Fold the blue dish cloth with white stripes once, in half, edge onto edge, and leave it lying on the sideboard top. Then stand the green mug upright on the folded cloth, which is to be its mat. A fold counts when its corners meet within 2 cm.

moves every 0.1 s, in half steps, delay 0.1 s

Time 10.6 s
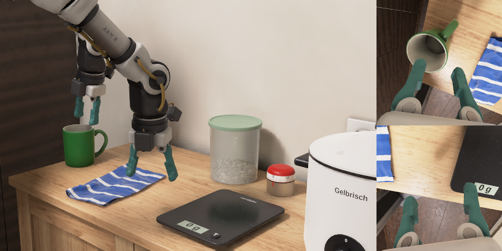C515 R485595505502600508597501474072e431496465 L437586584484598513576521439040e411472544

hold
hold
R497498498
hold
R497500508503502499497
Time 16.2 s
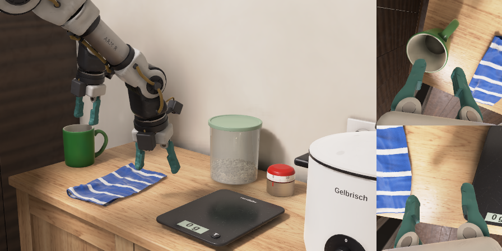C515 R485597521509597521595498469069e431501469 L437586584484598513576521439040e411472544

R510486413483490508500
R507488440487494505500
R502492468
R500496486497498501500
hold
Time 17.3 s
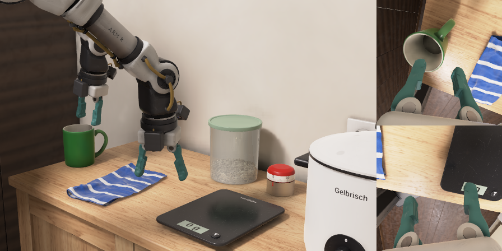C515 R488594503502600509597500476072e432497463 L440586582484598513576521439040e412473544

L590500457
L596502454
L599510453
L596522454501498496493
L590542457497492486500
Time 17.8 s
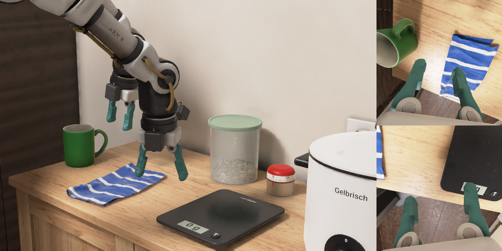C515 R488594503502600509597500476072e432497463 L459587574483598513576521439040e421481539

L581558463497484476488
L570570468495480472500
L559572473495482472489
L544558481496486478500
L529540486498490484500
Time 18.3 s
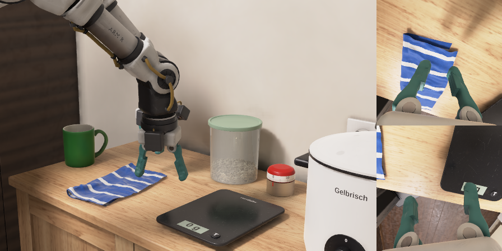C515 R488594503502600509597500476072e432497463 L481601564497600509585507448026e430494538

L514520493499494490500
hold
hold
hold
L497510501
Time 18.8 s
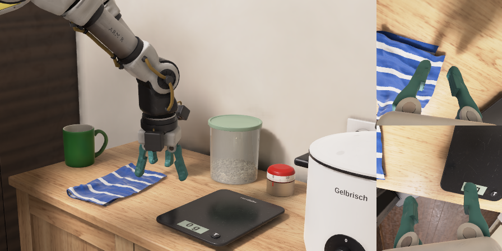C515 R488594503502600509597500476072e432497463 L485607562504600508588500452026e431499539

L497524501
L497532501
L498532499
L498528499
L498522499500500500492
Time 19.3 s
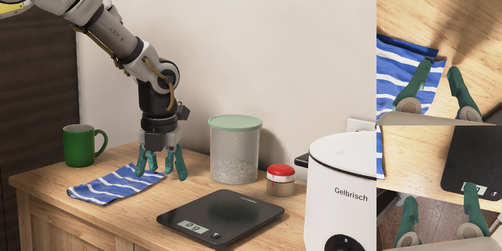C515 R488594503502600509597500476072e432497463 L485612563504600508588500452026e433503539

L497512501
L494502501500500500484
L492502502
L489502505500500500474
L488500504
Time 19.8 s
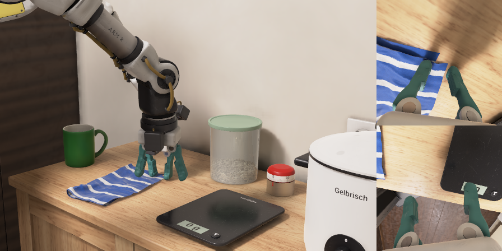C515 R488594502502600509597500476072e432497463 L484616563504600508588501452017e433505540

L487498505
hold
hold
hold
L496486502
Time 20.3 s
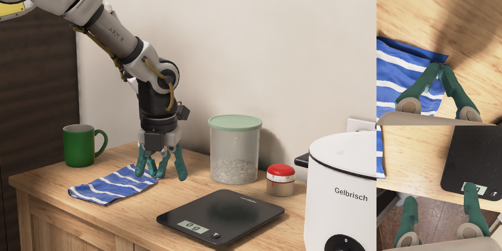C515 R488594503502600509597500476072e432497463 L483616564504600508588500452001e433504541

L494476506
L488472514
L485478522
L488496518
L493514507500500500517
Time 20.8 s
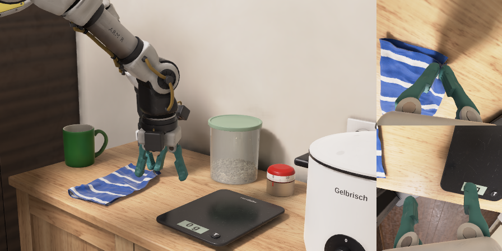C515 R488594503502600509597500476072e432497463 L481612567504600508588500452001e432500542

L496516499
hold
hold
hold
hold
